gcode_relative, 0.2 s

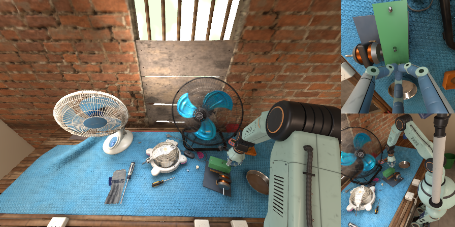R 457 -175 856, 0 0 -100, 57 -82 0, 0, tips 0 -9 145, 6 4 144, -7 5 145. Base. Camera 57 211 1569, 80 1 -60, 1 -100 0

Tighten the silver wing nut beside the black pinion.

G91 G1 X-1.2 Y2.1 Z0.1
M100 (thumb) 0.0 -8.8 4.1
M100 (index) 7.0 5.1 4.1
M100 (middle) -7.9 8.1 5.0
